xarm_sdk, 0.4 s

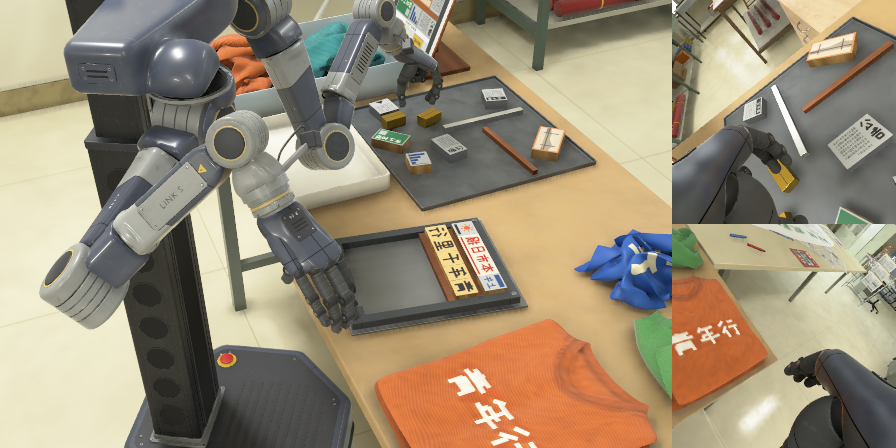R 302 -440 266, 0 0 -100, 82 -57 0, 96, tips 15 -12 123, 21 106 124, 4 106 125, -13 107 122, -28 104 102. L 364 411 97, -8 -6 -99, -83 -54 10, 53, tips 15 -13 124, 24 -81 126, 6 -81 126, -10 -40 66, -21 -39 59. Base. Camera 497 -1331 1063, -15 79 -60, 99 16 -4
right.set_servo_cartesian([302.1, -440.0, 265.7, -179.9, -0.2, 55.1])
right.set_gripper_position(850)
right.move_thumb(15.0, -12.0, 123.1)
right.move_index(21.1, 105.7, 124.2)
right.move_middle(4.0, 106.3, 125.3)
right.move_ring(-12.5, 106.7, 121.6)
right.move_little(-28.1, 104.4, 102.2)
left.set_servo_cartesian([364.3, 410.6, 97.2, 174.3, -0.3, -56.8])
left.set_gripper_position(468)
left.move_thumb(14.8, -13.1, 124.4)
left.move_index(24.0, -80.8, 125.7)
left.move_middle(6.1, -81.2, 125.7)
left.move_ring(-9.6, -40.4, 65.7)
left.move_little(-21.3, -38.8, 59.4)
base.move(0.0, 0.0, 0.0)

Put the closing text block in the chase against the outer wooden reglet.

right.set_servo_cartesian([302.3, -439.9, 266.0, -179.9, -0.2, 55.1])
right.move_ring(-12.6, 106.7, 121.6)
left.set_servo_cartesian([293.5, 487.1, 91.2, 179.2, 0.0, -54.6])
left.set_gripper_position(471)
left.move_thumb(14.6, -13.2, 124.5)
left.move_index(24.0, -81.0, 125.7)
left.move_ring(-9.7, -40.4, 65.6)
left.move_little(-20.8, -39.0, 58.5)
base.move(0.0, -0.1, 0.0)
